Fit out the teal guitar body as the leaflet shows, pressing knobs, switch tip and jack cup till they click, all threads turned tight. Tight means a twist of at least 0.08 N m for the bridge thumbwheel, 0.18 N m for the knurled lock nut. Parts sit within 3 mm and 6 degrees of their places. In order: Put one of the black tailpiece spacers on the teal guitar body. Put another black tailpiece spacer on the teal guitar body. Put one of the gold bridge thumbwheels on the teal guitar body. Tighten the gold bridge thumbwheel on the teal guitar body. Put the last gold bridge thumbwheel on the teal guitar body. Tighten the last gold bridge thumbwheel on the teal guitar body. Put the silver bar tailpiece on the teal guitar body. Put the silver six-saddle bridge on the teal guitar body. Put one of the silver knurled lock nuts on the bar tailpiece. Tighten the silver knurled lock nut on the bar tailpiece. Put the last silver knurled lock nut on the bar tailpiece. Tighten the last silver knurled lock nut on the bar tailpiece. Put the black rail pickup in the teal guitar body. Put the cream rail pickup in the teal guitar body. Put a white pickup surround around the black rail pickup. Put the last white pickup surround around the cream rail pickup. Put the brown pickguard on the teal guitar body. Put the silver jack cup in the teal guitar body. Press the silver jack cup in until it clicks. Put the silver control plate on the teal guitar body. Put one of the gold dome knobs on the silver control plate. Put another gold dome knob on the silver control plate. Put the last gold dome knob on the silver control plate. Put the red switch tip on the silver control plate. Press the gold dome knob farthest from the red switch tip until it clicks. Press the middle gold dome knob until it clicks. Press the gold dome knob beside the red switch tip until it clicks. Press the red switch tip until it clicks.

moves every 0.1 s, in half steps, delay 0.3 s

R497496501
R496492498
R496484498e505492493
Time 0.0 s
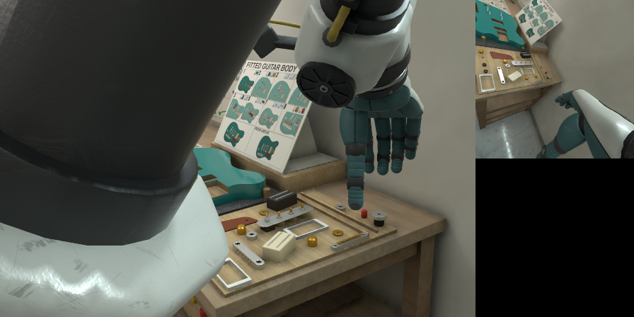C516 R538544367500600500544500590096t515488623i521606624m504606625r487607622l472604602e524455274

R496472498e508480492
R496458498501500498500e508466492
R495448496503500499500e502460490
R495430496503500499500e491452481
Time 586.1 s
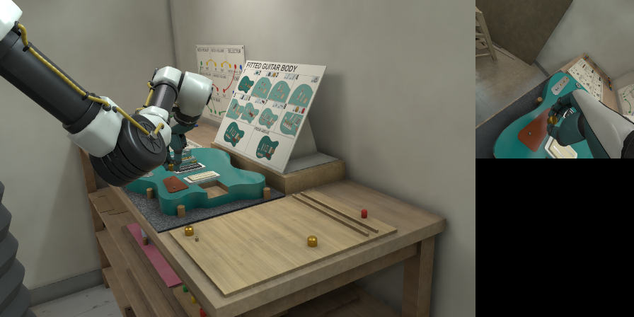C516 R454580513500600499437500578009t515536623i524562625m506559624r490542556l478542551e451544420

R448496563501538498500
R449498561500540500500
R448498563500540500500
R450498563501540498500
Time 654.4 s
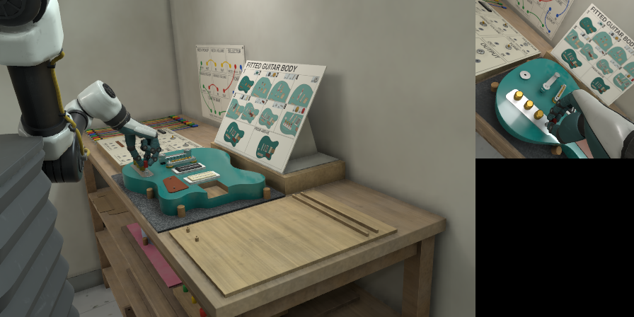C516 R432583532498600503579500561003t515539623i524554624m506560625r490543556l478542551e415549436

hold
R496498498
hold
R496498498
R499500497
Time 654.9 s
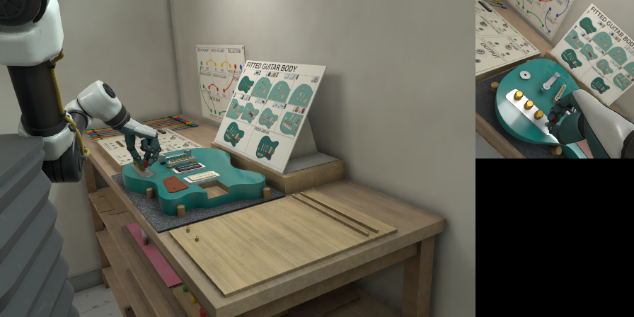C516 R432583532498600503579500561003t515539623i523554624m506560625r490543556l478542551e415549436

R499500497t500507498i499499500
R499502497
hold
R499502497
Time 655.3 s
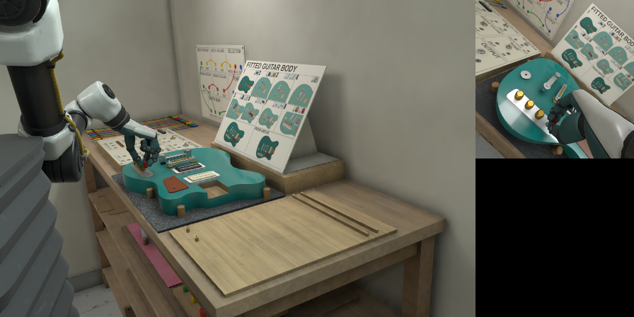C516 R432584532498600503579500561003t515539623i523554624m506560625r490543556l478542551e415549436

R499504497
R499506497
Rt500509497i500497499m500493497
R499496497t500511496i500496499m500492497
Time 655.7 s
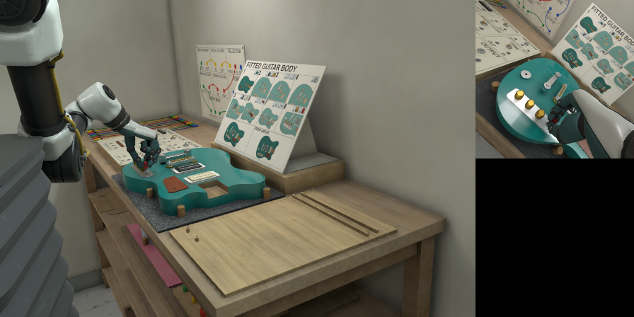C516 R432585532498600503579500561003t515539623i523554624m506560625r490543556l478542551e415549436

hold
hold
hold
hold
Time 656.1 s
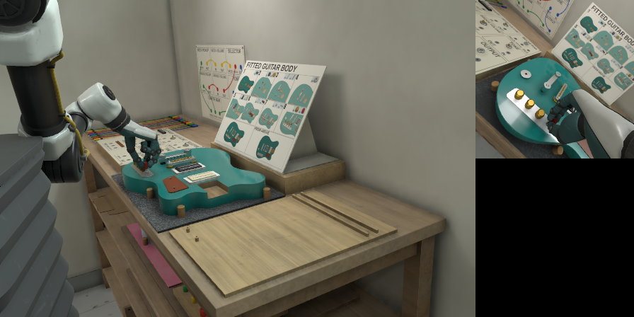C516 R432585532498600503579500561002t515540623i523554624m506560625r490543556l478542551e415549436

hold
R496498498499500497500t499506498i499499499m500494497
R495498498497498492500
R495500498496498489500t500508497m500493497
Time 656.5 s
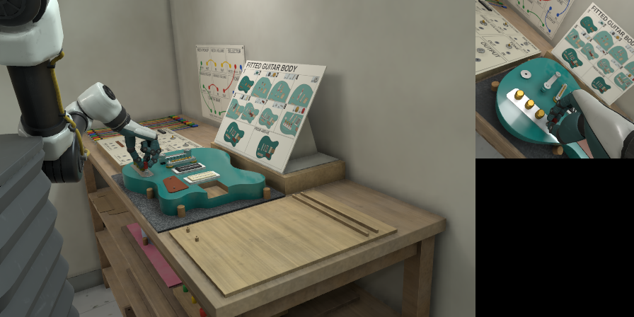C516 R432585532498600503579500561002t515540623i524553624m506560625r490543556l478542551e415549436

R496502498t500510497i499498499
R498504499499500497500t500511496i499497499m500492497
R499506497
R499508497
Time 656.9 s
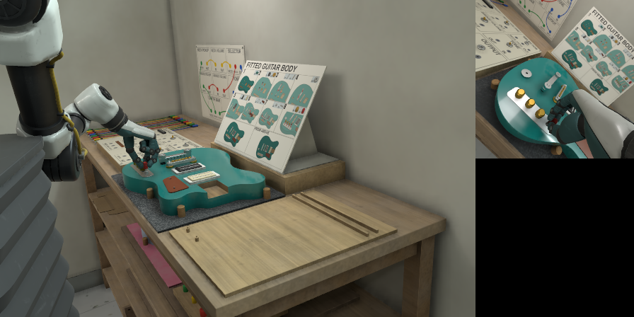C516 R432585532503600501578497562002t515540623i523554624m506560625r490543556l478542551e414548437

R499510497
R499510497
R499510497
R500510496
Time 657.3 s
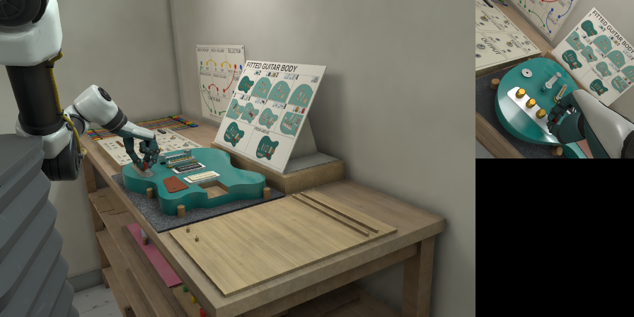C516 R431586533503600501578497562002t515540623i523554624m506560625r490543556l478542551e414548437

hold
hold
R498498499500500500500
hold
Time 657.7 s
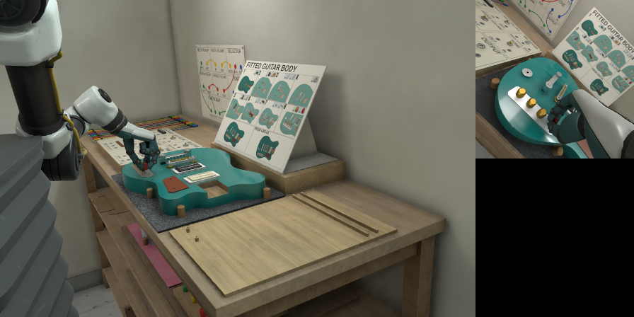C516 R431586533503600501578496562001t515540623i523553624m506560625r490543556l478542551e414548437

hold
hold
hold
R498496499
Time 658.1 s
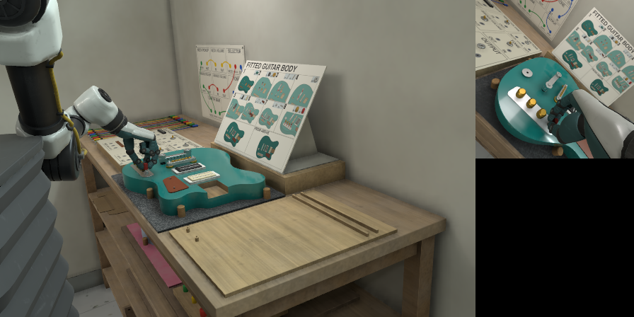C516 R431586533504600501578496562001t515540623i523553624m506560625r490543556l478542551e414548437

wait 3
Rt500508497i500499500m500493497
Rt500503499m500497499
Rt500499500i500501500m500501500
Rt500497500i500503500m500503500
hold
R499498497
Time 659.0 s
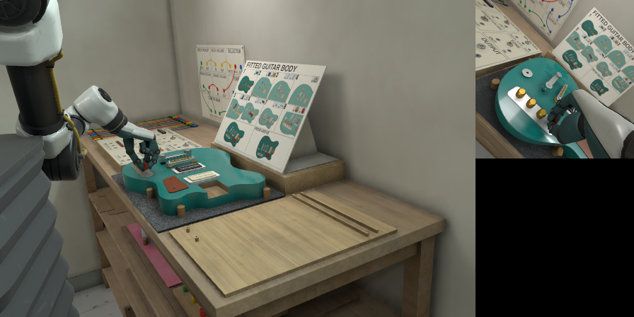C516 R431586533503600501578497562002t515540623i523554624m506561625r490543556l478542551e414548437

R499496497t500498500i500502500r500500501l500500501
R500488496t500497501i500503501m500498500r500498504l500499504
R498474495t500496501i501504501r500499504l500499503
R496454500501496498500r500498506l501498505
R493438506503494497500
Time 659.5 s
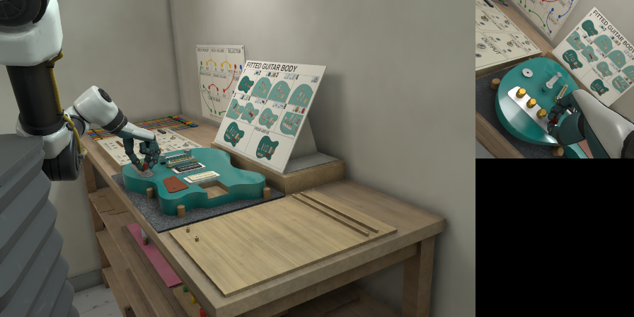C516 R431586533503600501578497562008t515537623i523557624m506564625r490543556l478542551e414548437

R491466511505490498500t500499500i500501500r500499505l501499504
R490508513505488498500t500499500i500501500r500500502
R492522508503492497500r500500502
Rr500500502l500500501
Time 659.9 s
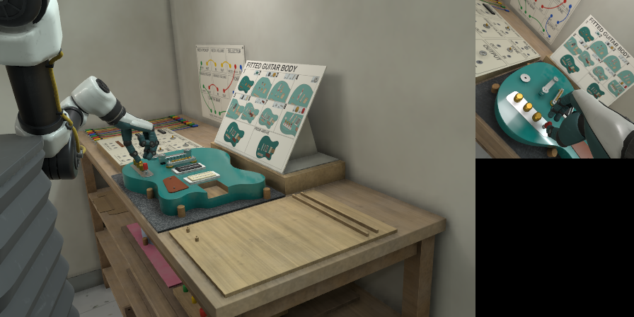C516 R431577534504600503576495564013t515533624i524561625m506562625r490540563l478539557e413547438

hold
hold
Rt503500501i500504501m500501500
Rt525510498i502522502m500512504r500500502l501500501
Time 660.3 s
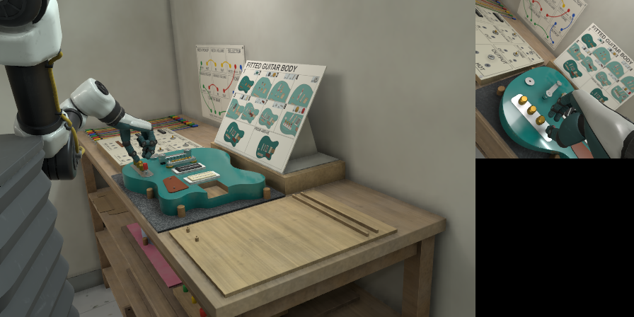C516 R430580536506600505573492568014t515532624i524561625m506562625r490540566l478539559e413548437

Rt544528486i503552494m500539505r499507531l501498511
Rt546545470i503568478m499567494r495546554l494518539
Rt524554459i500553475m498573476r493591537l484558540
Rt497548461i499528481r494593503l478581514
Ri499510491r496560478l486565488
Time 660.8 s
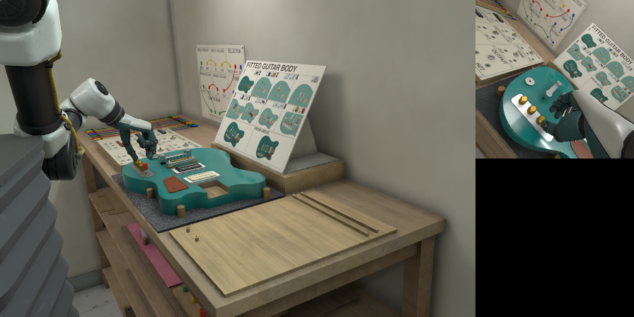C516 R430580535505600505573493568024t539542622i526585627m507577630r489539574l479538562e413548437

Rt493511491i499503497m499508492r500514491l495525487
Rt500494504i494483514m499486510r500495503l501503497
Rt497478513i491450527m499440520r502454518l502484509
Rt485465513i492422523m501403494r505415497l510444509
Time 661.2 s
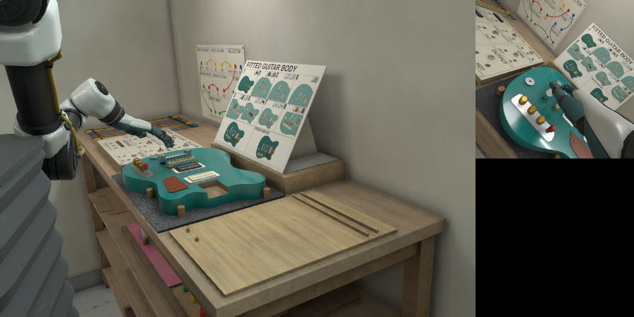C516 R430580536505600505573493568026t558603575i526639602m505649606r483640603l459617591e413548437

Rt472457504i497429509m502415459r507415460l516426482
Rt471463494r505450449l514443461
Rt480476494r502486466l510477465
Rt489489496l504497482
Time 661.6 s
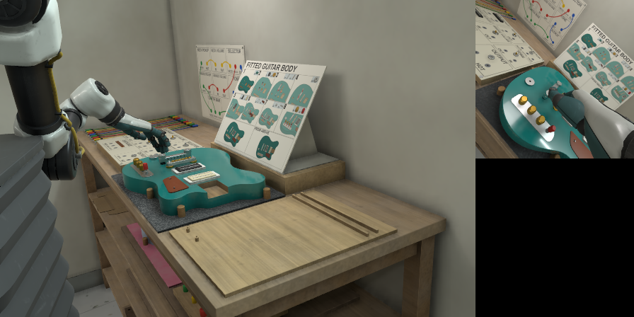C516 R430580535505600505573493568000t552584587i517593627m504588624r485591620l463596601e413548437

Rt496497498i500495499m501499495r500500495l501500494
R496496505503494499500t498497498i500498500l500500496
R489492519511484496500t498498499i500497499
R482490531516474494500t499499499
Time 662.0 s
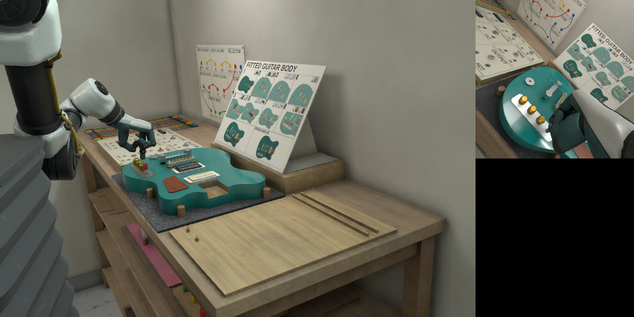C516 R430580535505600505573493568000t523547582i517551626m506544579r490540569l478539562e413548437

R478492536518470493500t499499499
R477496538520468494500
R478500540522466494500
R480504541521466496500
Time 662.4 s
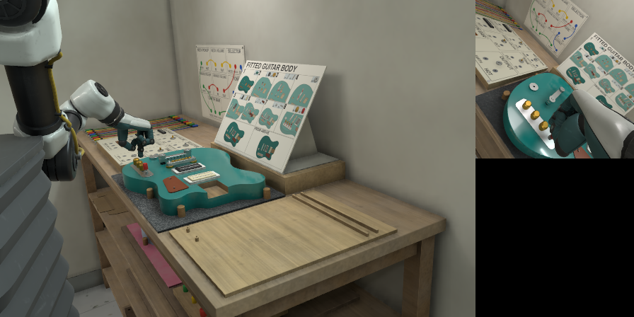C516 R428579541507599513563485576000t522545581i517548625m507543575r490541566l477539560e413548436

R481510538519470497500
R486512527516478498500
R493506512509488500500
hold
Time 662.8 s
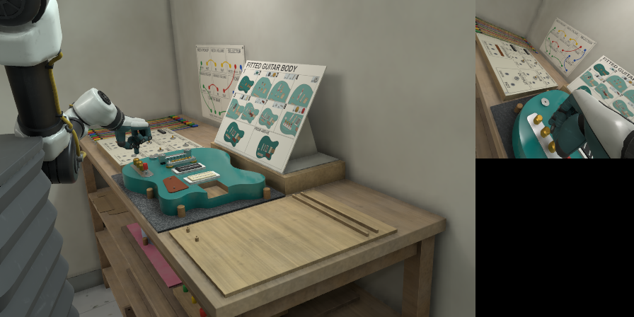C516 R424580549506596527546473585000t521544580i517548624m507543575r490540566l477539560e414549435

R497494497
hold
hold
hold
